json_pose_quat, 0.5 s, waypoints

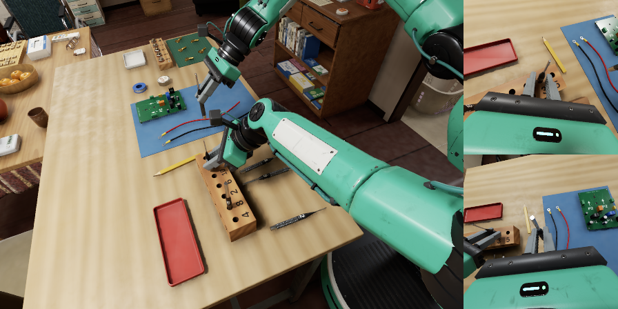R 604 -485 161, 71 6 -71, 9 -100 0, 11. L 635 -321 85, 63 -31 -71, -45 -89 0, 21. Camera 670 88 583, -14 -63 -77, -95 31 -8
{"right": {"position": [0.604, -0.485, 0.161], "rotation": [0.016, -0.922, -0.044, -0.383], "gripper": 0.011}, "left": {"position": [0.635, -0.321, 0.085], "rotation": [0.087, 0.899, -0.213, 0.372], "gripper": 0.021}}

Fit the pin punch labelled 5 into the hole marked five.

{"right": {"position": [0.604, -0.486, 0.162], "gripper": 0.000}, "left": {"position": [0.620, -0.314, 0.098], "rotation": [0.086, 0.899, -0.214, 0.372]}}
